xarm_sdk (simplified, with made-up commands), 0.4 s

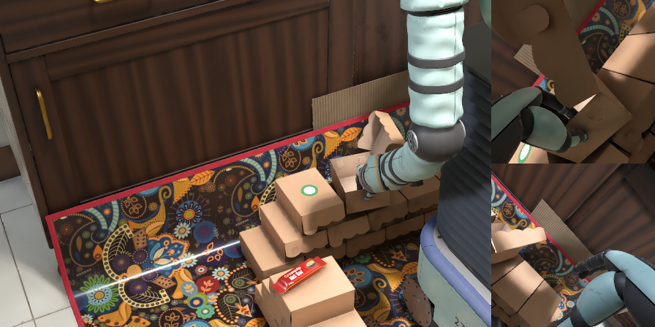R 338 -21 414, 0 0 -100, 100 0 0, 81, tips 13 -10 103, 18 89 104, 3 90 105. L 385 187 191, 12 -2 -99, -98 16 -12, 0, tips 14 -35 104, 23 -42 104, 5 -44 106. Camera -778 946 1397, 72 -29 -62, -41 -91 -5
right.set_servo_cartesian([338.1, -20.9, 413.5, -179.9, 0.0, 90.0])
right.set_gripper_position(850)
right.move_thumb(12.6, -10.3, 103.3)
right.move_index(17.8, 89.0, 104.3)
right.move_middle(3.4, 89.6, 105.3)
left.set_servo_cartesian([385.3, 186.8, 191.4, -173.0, 0.1, -99.1])
left.set_gripper_position(0)
left.move_thumb(14.3, -35.4, 104.0)
left.move_index(22.8, -41.9, 104.2)
left.move_middle(5.2, -44.2, 106.1)

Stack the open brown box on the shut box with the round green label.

left.set_servo_cartesian([385.0, 185.1, 246.8, -168.0, 0.1, -99.1])
left.move_thumb(15.8, -57.1, 93.2)
left.move_index(16.9, -31.0, 98.5)
left.move_middle(4.5, -33.7, 100.1)
